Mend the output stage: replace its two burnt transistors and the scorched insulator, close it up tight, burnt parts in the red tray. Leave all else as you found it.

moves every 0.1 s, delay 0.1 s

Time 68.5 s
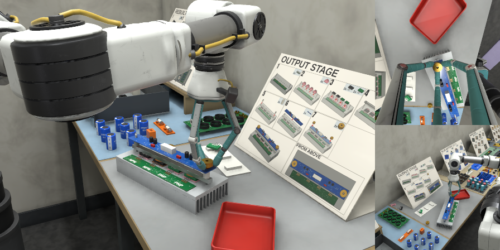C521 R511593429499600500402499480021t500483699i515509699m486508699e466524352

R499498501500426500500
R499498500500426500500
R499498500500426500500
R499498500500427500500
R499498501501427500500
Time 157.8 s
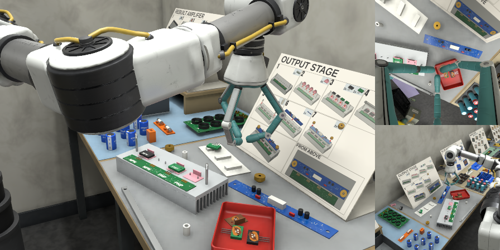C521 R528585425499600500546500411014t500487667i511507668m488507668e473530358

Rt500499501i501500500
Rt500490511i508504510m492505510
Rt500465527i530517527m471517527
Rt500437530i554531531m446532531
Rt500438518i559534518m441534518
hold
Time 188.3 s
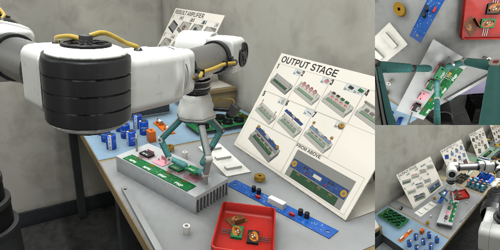C521 R505608437500600500431500428036t500479666i523512667m477512667e470530356

R499505501
R499505501
R499504501
R499504500
hold
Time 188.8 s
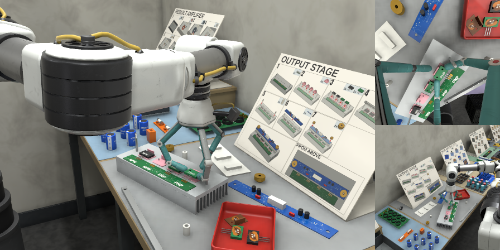C521 R505610438500600500431500428036t500479666i523512667m477512667e470530356

R499501500
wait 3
Rt500499501i496499499m504499499
Rt500497501i498500499m502500499
Rt500495501i500502500m500502500
Rt500495501i501502500m499502500
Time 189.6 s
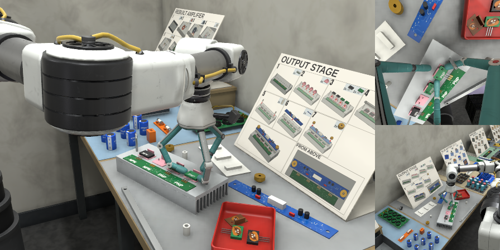C521 R505611437500600500431500428038t500476667i523512667m477512667e470530356

Ri501502500m499502500
hold
R498495500
R498489500
R498482500
R498477499
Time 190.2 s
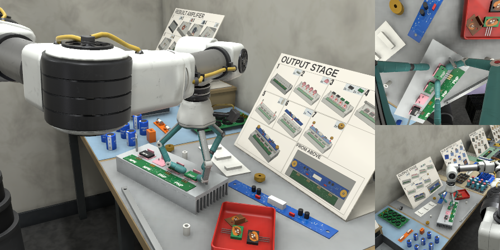C521 R505609437500600500431500428043t500473667i524514667m476514667e470530356

R497474499
R497471499
R497474504
R496480511
R496487520499501501500
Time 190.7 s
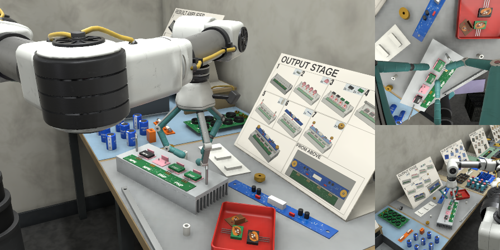C521 R504598437500600500431500428043t500473667i524514667m476514667e470529356

R495491528500502500500
R495494535500508500500t500499500i501500500m499500500
R495496541500516500500e527505530
R496499546500525500500t500499500
R498501551500533500500
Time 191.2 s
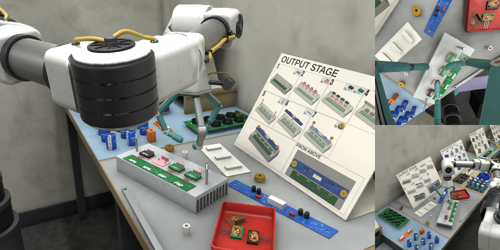C521 R502596451500600500422500437044t500472667i525514667m475514667e482531368

R500503553500541499500
R502504556500548499500
R505506558500555499500
R507508559500561499500
R511510560501565499500e520508554
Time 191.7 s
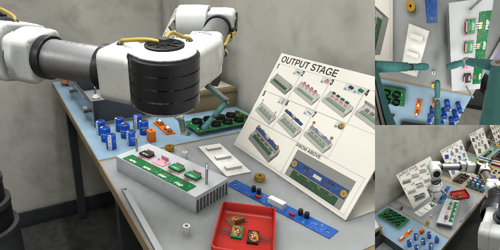C521 R504598475500600499400500500044t500471667i525514667m475514667e495536391

R515511559501568498500
R519512558501569498500
R523514555501569498500
R528515552502566498500
R532515547502563497500
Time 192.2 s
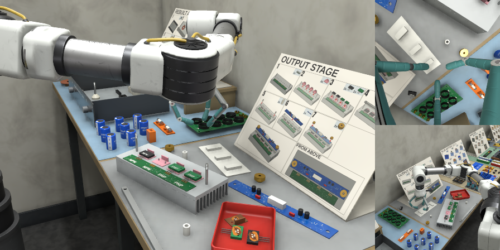C521 R511603498500600499440501580044t500471667i525514667m475514667e500538411

R530513537502552497500
R523510525501537498500
R517506515501524498500
R513504511501517499500
R512503510501514499500
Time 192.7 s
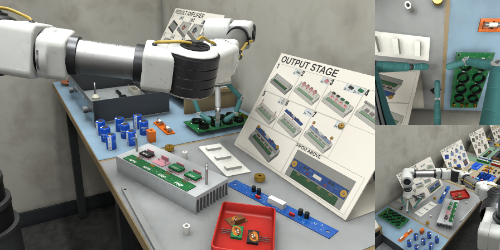C521 R523609514502600499508501600044t500471667i525514667m475514667e501542428

R512503512501513499500e496521515
R514503512501515498500e490545522
R521506512501519499500e483561531
R527509512501522499500e478559540
R530511511500522500500e480540540
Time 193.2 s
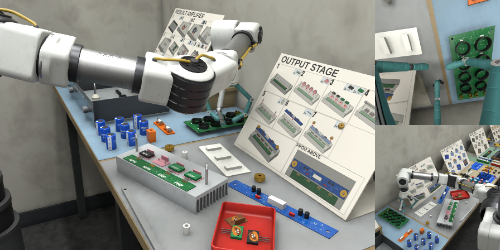C521 R531611520503600500534499594044t500471667i525514667m475514667e496559440

R529512510500518499500e488516534
R527510508500512499500e495499525
R523506506500506498500
R515502504
R508500502
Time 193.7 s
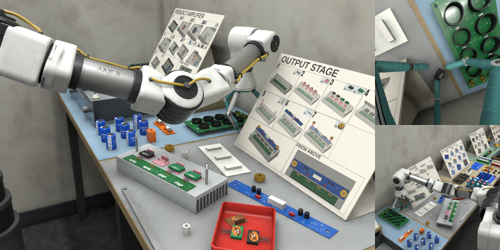C521 R544616524502600500553499585044t500471667i525514667m475514667e493561451

hold
hold
hold
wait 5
R499499500
R500501499500499500500
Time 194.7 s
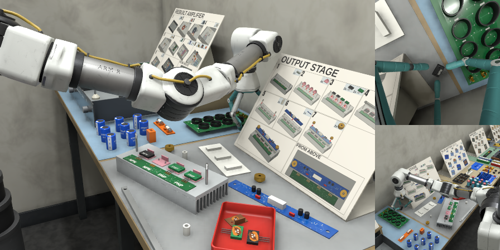C521 R545616524503600500553498585044t500471667i525514667m475514667e493561451

R501503498
R502504497500499500500
R502504497500499500500
R501504498
R500505498
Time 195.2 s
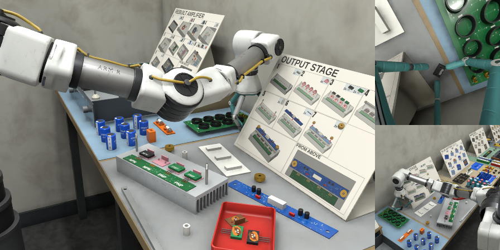C521 R546619523503600500552498585044t500471667i525514667m475514667e493561450

R500505498
R500506498
R500505499
R499505499
R499503500
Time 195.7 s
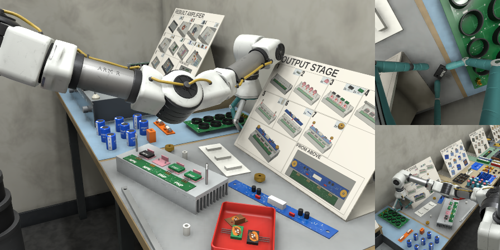C521 R547622522503600500552498586044t500471667i525514667m475514667e492563450

R499502500
hold
hold
hold
Rt500504500i497498500m503498500
Rt500505500i496498500m504498500
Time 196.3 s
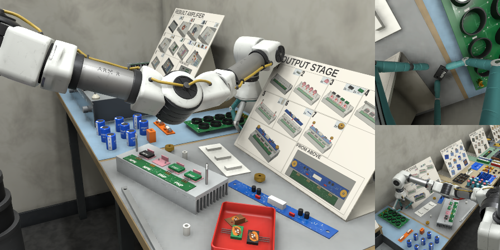C521 R547623522503600500552498586043t500472667i524514667m475514667e492563450

Rt500505500i496498500m504498500
Rt500500499i499500499m501500499
Rt500501498i496498498m504498498
hold
Rt500503499i495498498m505498498
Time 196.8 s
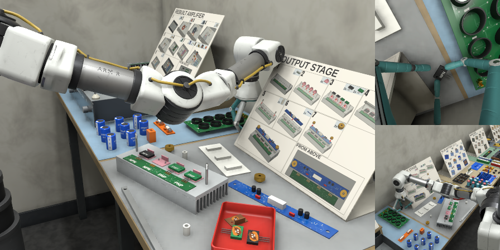C521 R547622522503600500552498586037t500477666i523512667m477512667e492563450

Rt500502500
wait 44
R498498500
R498494500
R498491500
R497487501
R496485503
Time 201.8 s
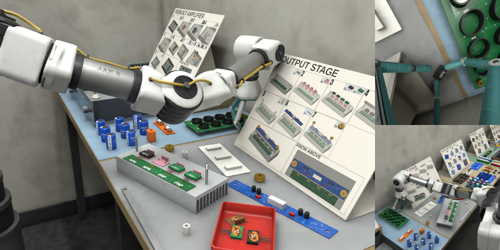C521 R547621522503600500552498585036t500479666i523512667m477512667e493562450

R494485504
R494486505
R495491504
hold
hold
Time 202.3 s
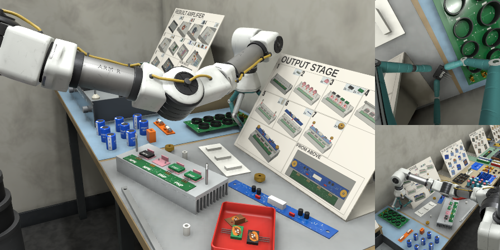C521 R545616524503600500552498586036t500479666i523512667m477512667e493561451

hold
R492496498
R486494496
R479492493500497500500
R476491491500492500500
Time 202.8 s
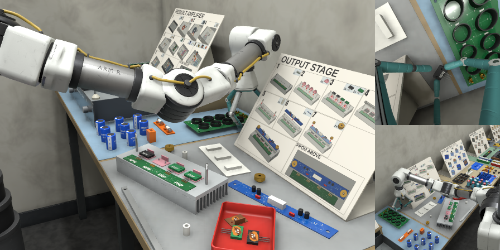C521 R543615523503600500552498586036t500479666i523512667m477512667e493561450

R473490488499486500500
R470489485499481500500
R468487481499475500500
R466486478499470501500
R466486475499464501500e506494464
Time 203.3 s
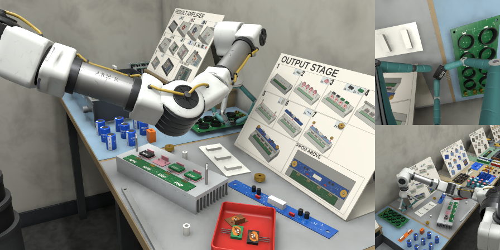C521 R529610516504600501523498597035t500479666i523512667m477512667e493566437

R466486472498459501500e510481457
R466486468498454501500e512467450
R466485465498450502500e511458448
R466486462499446502500e506462448
R467487460499444503500e500474451
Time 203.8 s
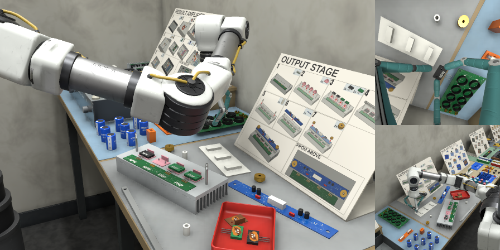C521 R515604502504600501454501589035t500479666i523512667m477511667e498553416

R468489459499442503500
R469489459499442502500
R470491459500443502500
R471492459500444501500
R473494459500447501500
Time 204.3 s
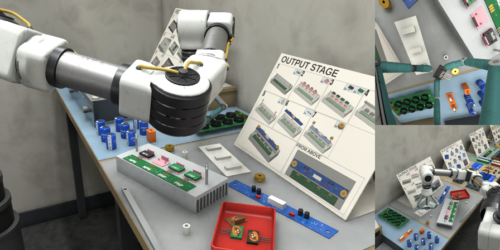C521 R503601485501600502405500530035t500479666i523512667m477511667e496548400

R474496459500450501500
R476498461500455501500
R476501462500459501500
R478504464500463500500
R478508466500467500500
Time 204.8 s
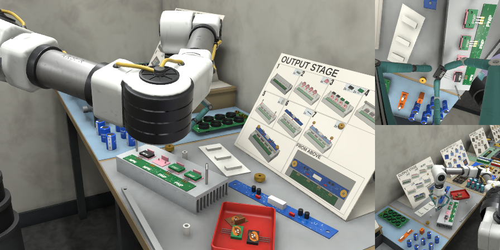C521 R492600468499600502408500460035t500479666i523512667m477511667e488544381

R481511471500473500500
R484513477500480500500
R488512484500486500500
R491510490500491500500
R494506495500495501500
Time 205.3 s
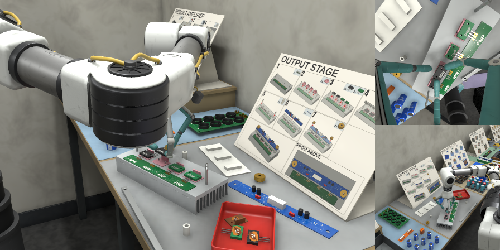C521 R485606456499600502428501430035t500479666i523512667m477511667e480539367

hold
R499499500500499500500
hold
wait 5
R499500501
R499501501500500499500
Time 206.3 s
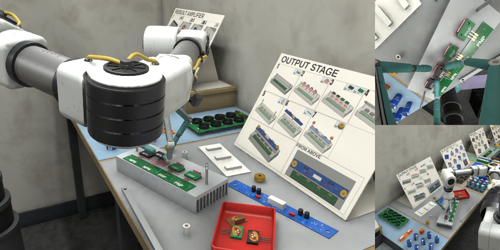C521 R485607456498600502430500429035t500479666i523512667m477511667e479538366

R499502502
R498503501
R498505501
R498505500
R499505500
